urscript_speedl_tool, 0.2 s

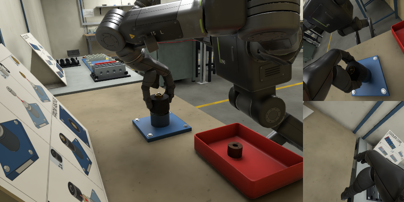R -91 82 951, 0 100 0, -98 0 -17, 96, tips 15 -12 123, 21 106 124, 4 106 125, -13 107 122, -28 104 102. L 5 214 581, 0 100 1, -76 0 -65, 48, tips 15 -16 124, 23 -80 126, 5 -78 125, -10 -43 56, -22 -42 51. Camera 295, -2 34 94, 100 7 0

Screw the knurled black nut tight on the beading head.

speedl(in_tool([0.000, 0.000, 0.000, 0.00, 0.00, 0.00]), a=5) # right
rq_move(0) # right
set_thumb([0.000, 0.000, 0.000]) # right
set_index([0.000, 0.000, 0.000]) # right
set_middle([0.000, 0.000, 0.000]) # right
set_ring([0.000, 0.000, 0.000]) # right
set_little([0.000, 0.000, 0.000]) # right
speedl(in_tool([-0.003, -0.001, -0.036, 0.00, 0.00, 0.00]), a=5) # left
rq_move(123) # left
set_thumb([0.008, 0.041, 0.008]) # left
set_index([0.000, -0.026, 0.003]) # left
set_middle([-0.003, -0.023, 0.005]) # left
set_ring([0.000, 0.000, 0.000]) # left
set_little([0.000, 0.000, 0.000]) # left
